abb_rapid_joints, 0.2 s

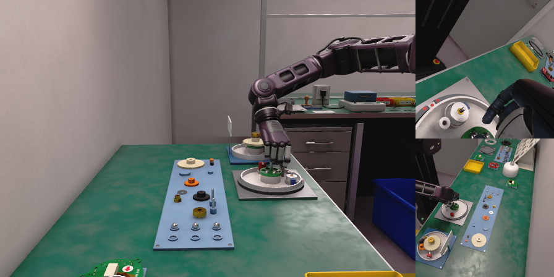R joints 90 64 -111 95 128 -69 -96, 405 -245 52, 0 0 -100, -39 92 0, 8, tips 15 24 91, 15 52 92, 6 37 55, -8 36 49, -18 34 44. Torso joints 599. Base. Camera 445 591 332, 16 -96 -24, -99 -16 -1
MoveAbsJ [90.5,64.0,-110.7,94.6,128.0,-69.4,-96.4], vmax, fine, tool0;
g_MoveTo 8.0;
Set_thumb [14.6,23.8,91.0];
Set_index [14.8,51.9,91.9];
Set_middle [5.6,37.1,54.8];
Set_ring [-8.2,35.6,48.6];
Set_little [-18.3,34.1,44.2];
Set_torso [599.2];
Set_base [0.0,0.0,0.0];

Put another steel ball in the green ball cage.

MoveAbsJ [94.2,65.0,-108.5,96.7,128.5,-72.9,-92.0], vmax, fine, tool0;
g_MoveTo 10.6;
Set_thumb [14.6,21.8,91.0];
Set_index [14.8,55.9,91.9];
Set_middle [5.6,36.1,58.8];
Set_ring [-8.2,35.6,51.6];
Set_little [-17.8,34.2,45.0];
Set_base [0.0,0.1,0.0];
